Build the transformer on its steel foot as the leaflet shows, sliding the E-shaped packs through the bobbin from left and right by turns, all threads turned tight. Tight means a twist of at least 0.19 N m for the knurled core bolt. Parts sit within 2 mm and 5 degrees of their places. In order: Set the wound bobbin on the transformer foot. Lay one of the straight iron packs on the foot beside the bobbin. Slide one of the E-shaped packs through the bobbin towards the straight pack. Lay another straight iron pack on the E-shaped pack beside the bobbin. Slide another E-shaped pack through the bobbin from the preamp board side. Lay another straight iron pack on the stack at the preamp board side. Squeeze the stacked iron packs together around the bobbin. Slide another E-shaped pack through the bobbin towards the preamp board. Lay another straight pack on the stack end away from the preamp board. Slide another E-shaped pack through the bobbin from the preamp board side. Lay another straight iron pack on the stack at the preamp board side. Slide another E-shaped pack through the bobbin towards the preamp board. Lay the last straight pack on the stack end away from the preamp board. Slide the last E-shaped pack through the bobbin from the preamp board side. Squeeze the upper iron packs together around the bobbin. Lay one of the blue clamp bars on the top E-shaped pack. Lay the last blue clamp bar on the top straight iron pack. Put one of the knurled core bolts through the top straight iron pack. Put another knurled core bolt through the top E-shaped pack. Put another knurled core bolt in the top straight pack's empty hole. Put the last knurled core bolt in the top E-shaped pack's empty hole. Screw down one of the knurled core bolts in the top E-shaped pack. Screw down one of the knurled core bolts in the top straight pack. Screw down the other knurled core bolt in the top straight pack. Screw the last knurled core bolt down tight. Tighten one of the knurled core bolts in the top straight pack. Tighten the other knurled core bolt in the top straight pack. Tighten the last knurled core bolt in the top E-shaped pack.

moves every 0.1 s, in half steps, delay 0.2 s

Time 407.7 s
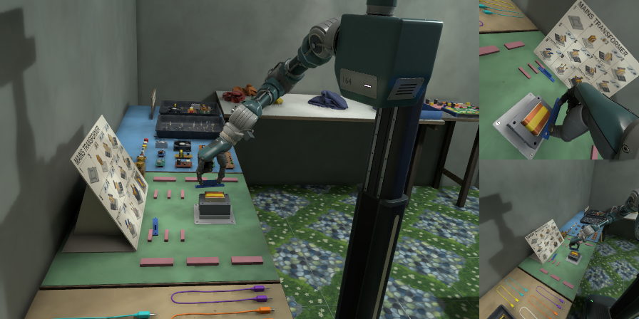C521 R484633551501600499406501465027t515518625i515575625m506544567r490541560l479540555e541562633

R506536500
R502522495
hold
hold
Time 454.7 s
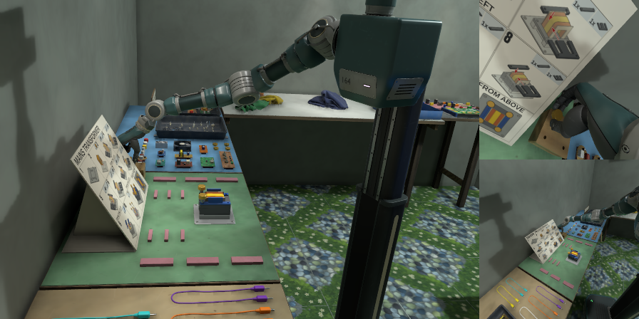C521 R405641597500600500401500484021t515527625i523561625m506564626r490540566l478539559e507567602

Rt501508498i499498499r500500497l501500497
Rt500508498i499497499m500496499
Rt500509498i499496499m500495498r500500497l501500497
Rm500494498r500500497l501501497
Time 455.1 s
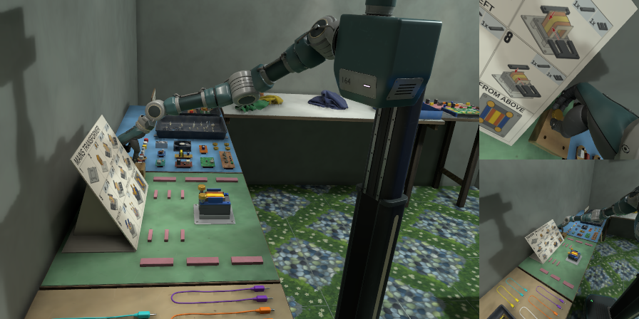C521 R405641598500600500401500484018t515529624i524560625m506563625r490540565l479539558e507567602

Rt500510498r500500497
Ri500496499r500500497l500500498
Rr500501497l500500498
Rt501510497
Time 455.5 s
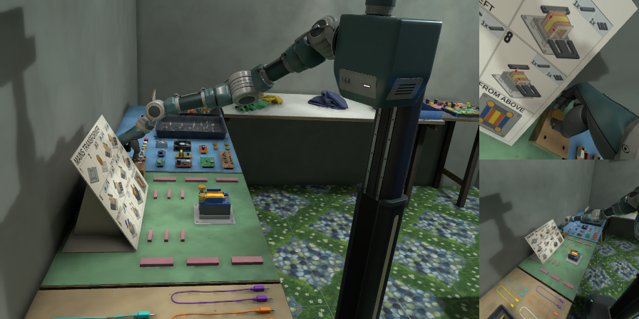C521 R405641598500600500401500484017t515529624i523560625m507563625r490540561l479540554e507567602

R504494501t501511497m499493497r500501498
Ri499496498r500501498l500501499
hold
R506496498r499501499l500501499
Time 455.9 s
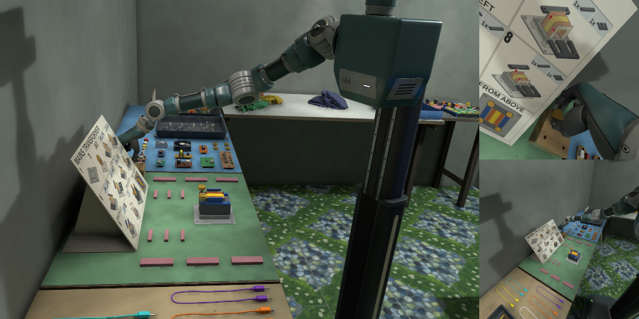C521 R405641598500600500401500484017t515530624i524559625m506563625r490541558l479540552e507567602

Rt500511497r499501499l500501499
Rt500512497
R506488498i499495499r500501499
R506472498
